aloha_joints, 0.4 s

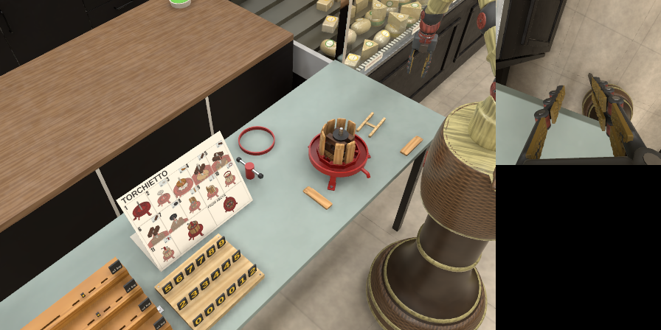R joints 61 63 -11 101 0 27 -157, 338 -554 71, 0 0 -100, -100 -9 0, 48. Torso joints 414. Base. Camera 249 1228 1415, 31 -57 -76, -91 -42 -5
[1.066, 1.104, -0.196, 1.761, 0.008, 0.463, -2.738, 0.36, 0.414, 0.000, 0.000, 0.000]

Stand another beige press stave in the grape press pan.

[1.064, 1.098, -0.195, 1.769, 0.006, 0.458, -2.733, 0.36, 0.414, 0.002, 0.014, -0.013]
